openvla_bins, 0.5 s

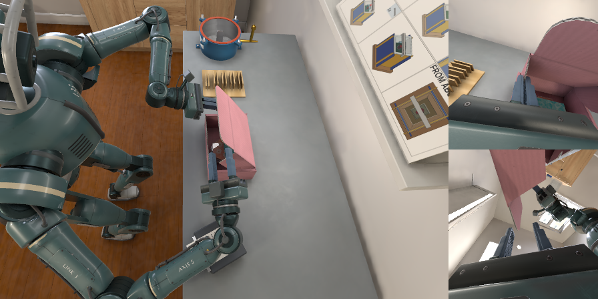R -10 16 634, -10 -94 33, -85 25 46, 40. L -13 -148 808, 91 7 42, 14 88 -46, 2. Base. Camera 795, 10 -46 -88

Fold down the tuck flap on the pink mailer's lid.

141 114 132 130 125 112 93 128 128 128 128 128 128 10 128 128 128
